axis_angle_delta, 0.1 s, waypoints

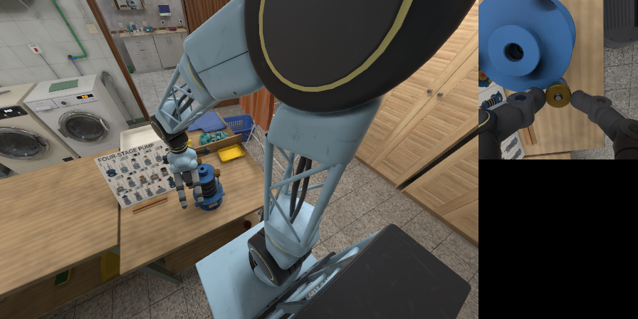R 460 132 1076, -1 -1 -100, -97 26 1, 26, tips 0 -26 176, 30 124 157, 0 24 178, -30 124 157. Base. Camera 8 162 1631, 58 -35 -73, -51 -86 0

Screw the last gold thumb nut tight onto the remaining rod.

position: 0.0 0.0 -0.2; rotation: -0.01 -0.01 -1.00 3.8; gripper: 1.0; thumb: 0.0 0.8 -0.3; index: 0.0 -0.7 0.6; middle: 0.0 -1.3 -0.5; ring: 0.0 -0.7 0.6
base: 0.0 0.0 0.0
